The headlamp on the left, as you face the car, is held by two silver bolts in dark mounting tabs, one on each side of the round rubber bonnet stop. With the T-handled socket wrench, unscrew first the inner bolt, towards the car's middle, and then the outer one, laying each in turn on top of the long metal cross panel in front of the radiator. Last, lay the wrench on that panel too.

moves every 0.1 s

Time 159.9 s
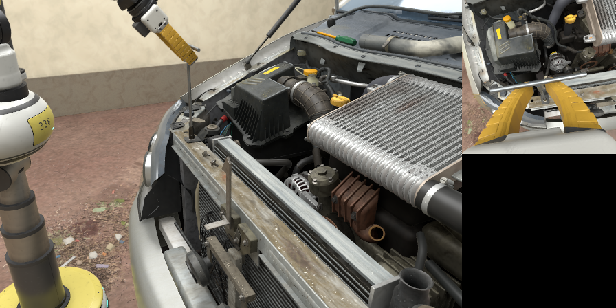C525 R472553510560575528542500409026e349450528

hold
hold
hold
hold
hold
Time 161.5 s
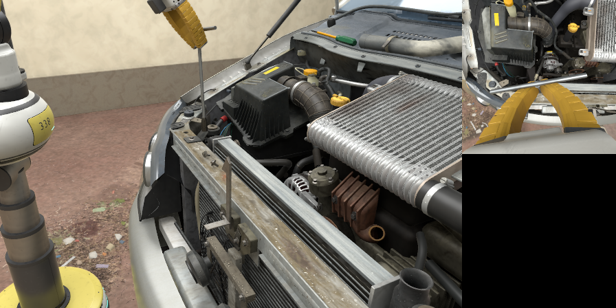C525 R481544509551585516558480421002e350450530

R518499493484490503500
R518502491484490503500
R518505490484490503500
R518507488484490503500
R517509486485490503500
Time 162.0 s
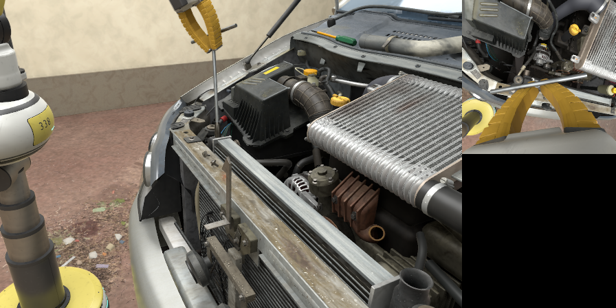C525 R490546503544590499573464442002e359453530

R517512483484490503500
R517515482484490503500
R516517481484490503500
R515519479484490503500
R513520477484490503500
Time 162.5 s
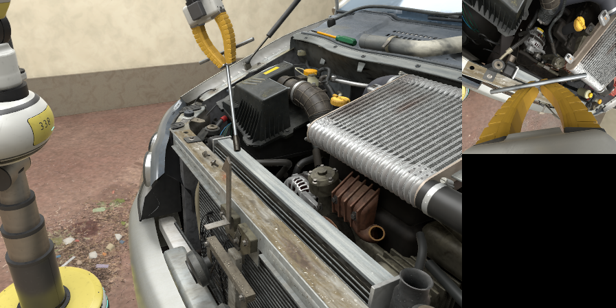C525 R498555493540590481584456468002e370459528

R512522475484489503500
R511524474484490503500
R510525472484490503500
R508527470484490503500
R506528470485490503500
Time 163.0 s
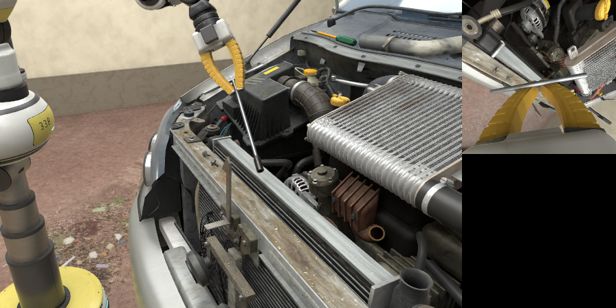C525 R504568478541584464590456498002e380467525

R504529469484490503500
R502530467484490504500
R500531466484490504500
R497532464484490503500
R495533464484490503500
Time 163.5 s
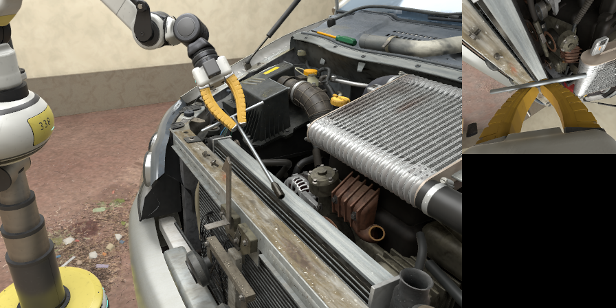C525 R504585461544574449590464527002e389477520

R493533463484491503500
R491533463484491504500
R488532464485491504500
R488526470488492503500
R490519477491494502500
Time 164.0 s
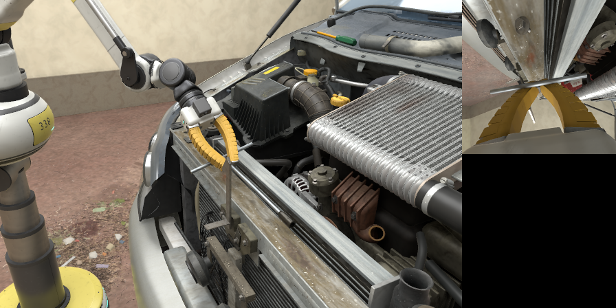C525 R499600443550562440585479548002e395489511

R495510488495497501500
hold
hold
hold
hold
R500505500
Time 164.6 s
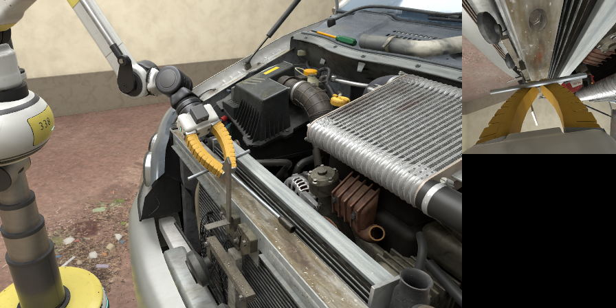C525 R498602441550561439585481550002e396492509

R501511500499499500500
R501513499
R501511499
R500508499
R500505500
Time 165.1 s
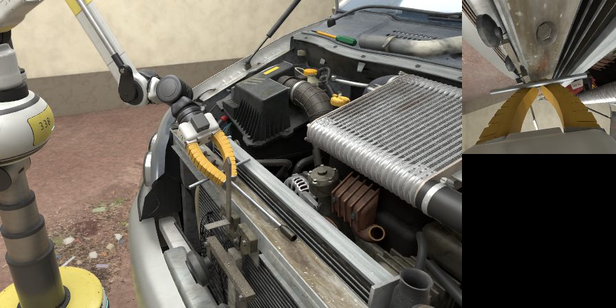C525 R498607441551560438584481551002e398496508

R500503500
hold
hold
hold
R500500500501500500510
R500500500501500500503
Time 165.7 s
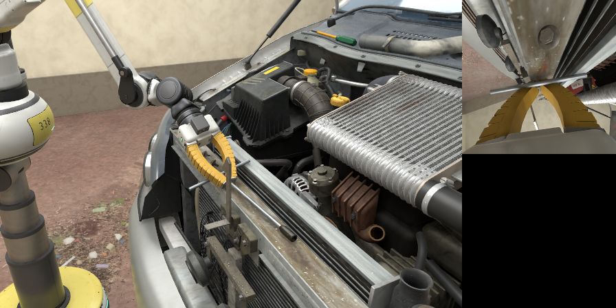C525 R498608441551560438584481551003e398497508

R500500500500500500510
hold
hold
hold
hold
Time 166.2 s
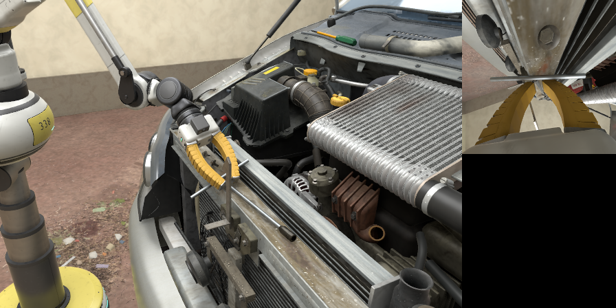C525 R498608441551560438584481551016e398497508

hold
hold
hold
R499495502500500500513
R497487505
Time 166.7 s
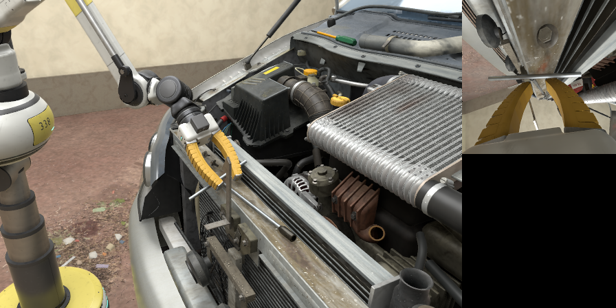C525 R498607441551560438584481551030e398496508

R494475509
R492465512
R491459513
R491458514
R493465512
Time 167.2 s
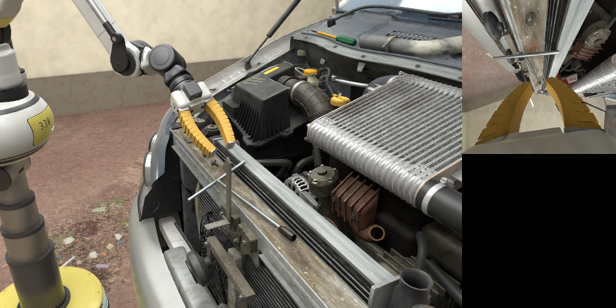C525 R494588448551560438584481551030e390481514

R495475509
R498488504
hold
hold
R500500500
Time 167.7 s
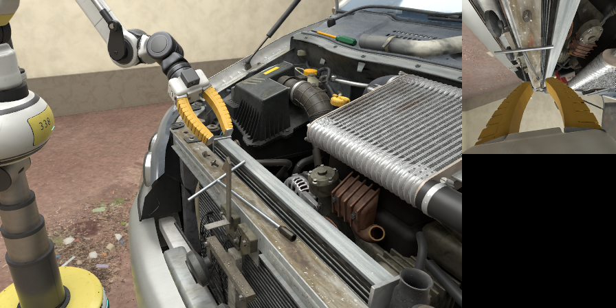C525 R493583450551560438584481551030e387476516

hold
hold
hold
hold
hold
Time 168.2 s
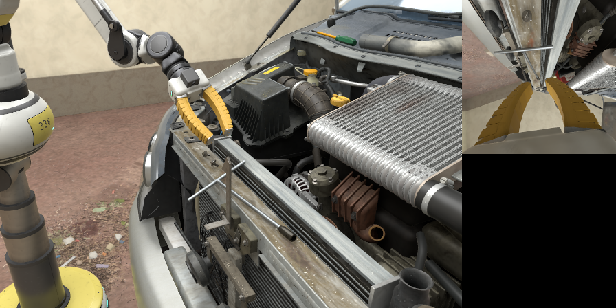C525 R493583450551560438584481551030e387476516

hold
hold
hold
hold
hold
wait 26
done
